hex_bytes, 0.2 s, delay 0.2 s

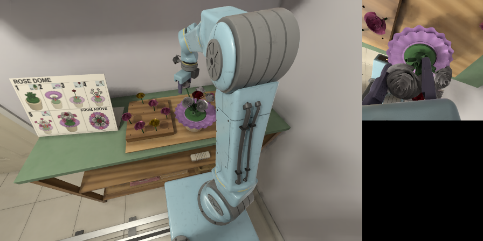R 31 359 514, -3 100 3, 62 -1 78, 50. Camera 1370, 0 77 64, 100 0 0

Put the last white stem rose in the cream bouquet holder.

7A97FA8A18008008006C2
